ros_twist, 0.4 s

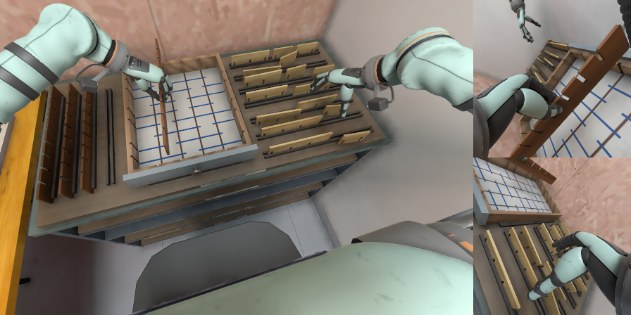R 402 -347 191, 0 0 -100, 91 42 0, 81, tips 13 -10 103, 18 89 104, 3 90 105. L 540 50 170, 5 -4 -100, 12 99 -3, 0, tips 14 -34 104, 19 -46 106, 5 -46 106. Base. Camera 124 -21 587, 42 -15 -89, -27 -96 3

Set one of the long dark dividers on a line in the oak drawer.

right_twist: {linear: {x: 0.000, y: -0.001, z: 0.000}, angular: {x: 0.00, y: 0.00, z: 0.00}}
right_gripper: {position: 0.081}
right_thumb: {thumb_x: 0.000, thumb_y: 0.000, thumb_z: 0.000}
right_index: {index_x: 0.000, index_y: 0.000, index_z: 0.000}
right_middle: {middle_x: 0.000, middle_y: 0.000, middle_z: 0.000}
left_twist: {linear: {x: 0.007, y: -0.220, z: -0.018}, angular: {x: -0.02, y: 0.00, z: 0.02}}
left_gripper: {position: 0.000}
left_thumb: {thumb_x: 0.000, thumb_y: 0.000, thumb_z: 0.000}
left_index: {index_x: 0.000, index_y: 0.000, index_z: 0.000}
left_middle: {middle_x: 0.000, middle_y: 0.000, middle_z: 0.000}
cmd_vel: {linear: {x: 0.000, y: 0.000}, angular: {z: 0.000}}
